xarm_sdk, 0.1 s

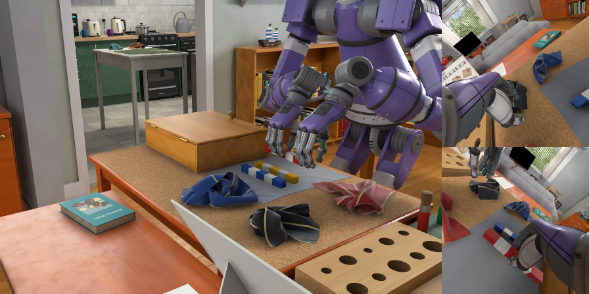R 357 27 847, 0 0 -100, 99 10 0, 15, tips 15 31 124, 20 63 125, 4 60 125, -13 58 122. L 461 233 901, 0 0 -100, -100 0 0, 34, tips 15 -22 124, 21 -72 126, 4 -71 125, -13 -72 121. Base. Camera 1189 924 1239, -54 -79 -30, -83 56 -1
right.set_servo_cartesian([356.7, 27.0, 847.3, -180.0, -0.1, 95.9])
right.set_gripper_position(132)
right.move_thumb(15.1, 31.4, 124.5)
right.move_index(20.3, 62.5, 125.2)
right.move_middle(4.2, 60.1, 125.3)
right.move_ring(-12.8, 57.7, 121.9)
left.set_servo_cartesian([460.6, 232.9, 901.0, 179.8, -0.2, -90.0])
left.set_gripper_position(305)
left.move_thumb(15.0, -22.1, 124.4)
left.move_index(21.2, -71.6, 125.7)
left.move_middle(3.6, -71.5, 125.3)
left.move_ring(-12.5, -71.7, 121.2)
base.move(0.0, 0.0, 0.0)

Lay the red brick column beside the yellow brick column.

right.set_servo_cartesian([351.4, 28.6, 829.3, -179.9, -0.2, 95.9])
right.set_gripper_position(1)
right.move_thumb(13.5, 47.7, 119.4)
right.move_index(20.1, 53.5, 122.7)
right.move_middle(4.0, 53.8, 122.6)
right.move_ring(-12.5, 55.0, 121.0)
left.set_servo_cartesian([460.6, 232.9, 900.8, 179.8, -0.1, -90.0])
left.set_gripper_position(309)
left.move_thumb(15.0, -22.2, 124.4)
left.move_index(21.2, -71.7, 125.7)
left.move_ring(-12.5, -71.4, 121.2)
